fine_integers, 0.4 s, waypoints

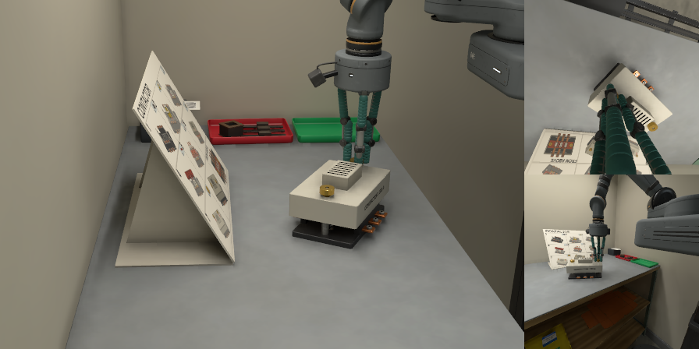R 422 138 953, 0 0 -100, -82 58 0, 23. Base. Camera 722 1446 1427, -9 -93 -36, -100 9 1
42170,13751,95284,14458,-27871,5,2333,0,0,0

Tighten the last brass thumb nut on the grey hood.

42172,13758,95483,13803,-28201,4,1655,0,0,0
